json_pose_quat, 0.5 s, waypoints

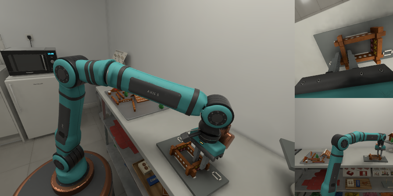R 275 -693 55, 0 1 -100, 42 91 1, 24. Camera -132 -738 473, 73 54 -42, 62 -79 5
{"arm": {"position": [0.275, -0.693, 0.055], "rotation": [0.003, -0.218, -0.976, -0.004], "gripper": 0.024}}

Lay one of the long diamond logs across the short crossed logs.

{"arm": {"position": [0.279, -0.677, 0.088], "rotation": [0.001, -0.244, -0.970, 0.000]}}
